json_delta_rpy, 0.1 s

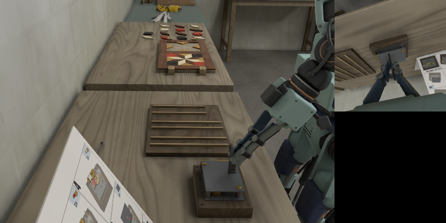R 368 350 108, 56 0 -83, -2 100 -1, 8. Base. Camera 527 955 520, 0 -89 -46, -100 -1 1

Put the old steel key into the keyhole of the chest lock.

{"arm": {"position": {"x": -0.7, "y": 0.1, "z": -1.6}, "grip": 0.00}}
